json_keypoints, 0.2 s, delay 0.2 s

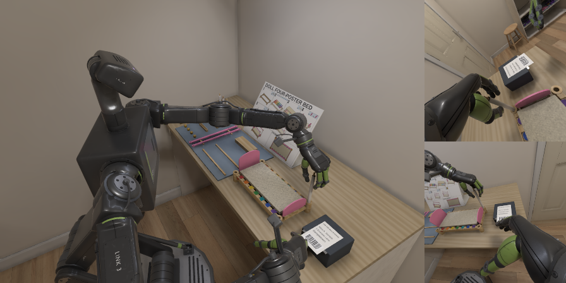R 448 -287 180, -25 71 -66, 97 18 -18, 96, tips 15 -12 123, 21 106 124, 4 106 125, -13 107 122, -28 104 102. L 649 -63 158, 4 -4 -100, -46 89 -5, 26, tips 15 -26 124, 23 -67 126, 7 -68 126, -10 -41 66, -22 -39 60. Base. Camera 271 -718 839, 4 82 -57, 99 -10 -7
{"right": {"points": [478.9, -372.2, 258.7, 392.2, -297.8, 190.0, 504.4, -276.5, 169.5], "thumb": [15.0, -12.0, 123.1], "index": [21.1, 105.6, 124.2], "middle": [4.0, 106.3, 125.3], "ring": [-12.5, 106.7, 121.6], "little": [-28.1, 104.4, 102.2]}, "left": {"points": [644.0, -58.3, 277.9, 638.5, -42.5, 156.9, 659.5, -83.4, 159.3], "thumb": [15.2, -26.3, 124.2], "index": [23.4, -67.3, 125.8], "middle": [6.5, -67.6, 125.5], "ring": [-9.8, -40.7, 65.5], "little": [-21.6, -39.3, 59.5]}, "base": [0.0, 0.0, 0.000]}

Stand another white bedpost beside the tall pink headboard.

{"right": {"points": [478.9, -372.1, 258.8, 392.2, -297.7, 190.0, 504.4, -276.3, 169.6]}, "left": {"points": [643.3, -55.6, 340.4, 637.5, -39.6, 219.4, 658.9, -80.5, 221.8], "thumb": [15.2, -26.5, 124.2], "index": [23.4, -67.4, 125.8], "middle": [6.5, -67.7, 125.5], "ring": [-9.8, -40.7, 65.6], "little": [-21.4, -39.3, 59.6]}, "base": [0.0, -0.1, 0.000]}
